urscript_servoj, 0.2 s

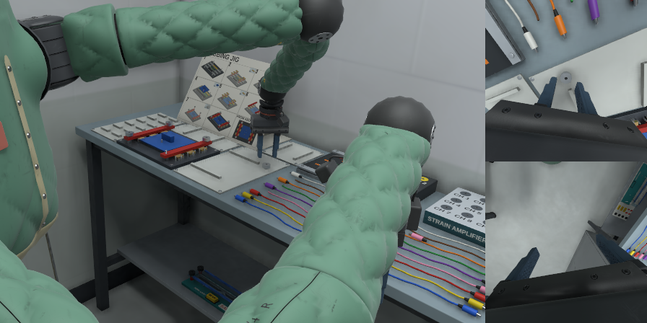R joints 83 30 -79 107 -95 98 -104, 721 -6 1072, 0 0 -100, 0 100 0, 110. L joints 103 19 119 98 -99 -56 -1, 454 856 877, 0 0 -100, -93 -36 0, 36. Torso joints 723. Base. Camera 636 -672 1500, -15 91 -39, 98 19 5
servoj([1.4400, 0.5211, -1.3820, 1.8667, -1.6525, 1.7172, -1.8137]) # right
rq_move(0) # right
servoj([1.7940, 0.3336, 2.0721, 1.7144, -1.7198, -0.9831, -0.0102]) # left
rq_move(171) # left
set_torso([0.723])
set_base([0.000, 0.000, 0.0000])

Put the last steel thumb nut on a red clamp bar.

servoj([1.4396, 0.5220, -1.3817, 1.8666, -1.6524, 1.7168, -1.8144]) # right
servoj([1.7982, 0.3351, 2.0724, 1.7177, -1.7161, -0.9823, -0.0202]) # left
set_base([0.000, 0.000, 0.0001])
